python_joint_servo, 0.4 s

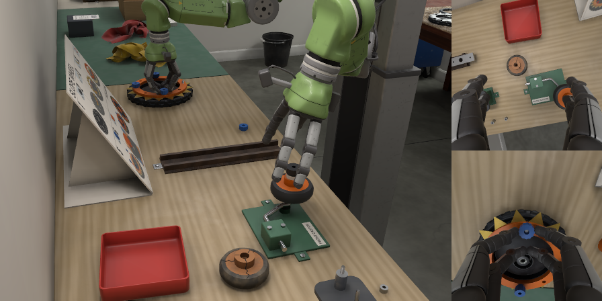R joints 8 -2 22 77 139 120 124, 473 -252 872, 0 0 -100, 99 13 0, 23, tips 17 -19 146, 18 20 147, -18 7 143, -18 -7 143. L joints 55 12 11 101 138 147 149, 399 528 1030, 32 -1 -95, -26 -96 -8, 126, tips 18 74 147, 18 -74 147, -18 -74 147, -18 74 147. Torso joints 847. Base. Camera 706 1192 1438, -26 -84 -48, -96 29 1
right.servo_j([0.139, -0.026, 0.385, 1.341, 2.424, 2.101, 2.157])
right.gripper.move(0.023)
right.move_thumb(0.017, -0.019, 0.146)
right.move_index(0.018, 0.020, 0.147)
right.move_middle(-0.018, 0.007, 0.143)
right.move_ring(-0.018, -0.007, 0.143)
left.servo_j([0.952, 0.204, 0.198, 1.761, 2.401, 2.562, 2.593])
left.gripper.move(0.126)
left.move_thumb(0.018, 0.074, 0.147)
left.move_index(0.018, -0.074, 0.147)
left.move_middle(-0.018, -0.074, 0.147)
left.move_ring(-0.018, 0.074, 0.147)
torso.move(0.847)
base.move(0.000, 0.000, 0.000)

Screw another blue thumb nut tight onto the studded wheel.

right.servo_j([0.137, -0.043, 0.421, 1.362, 2.386, 2.165, 2.125])
right.gripper.move(0.036)
right.move_thumb(0.018, -0.025, 0.146)
right.move_index(0.018, 0.026, 0.146)
right.move_middle(-0.018, 0.022, 0.146)
right.move_ring(-0.018, -0.022, 0.146)
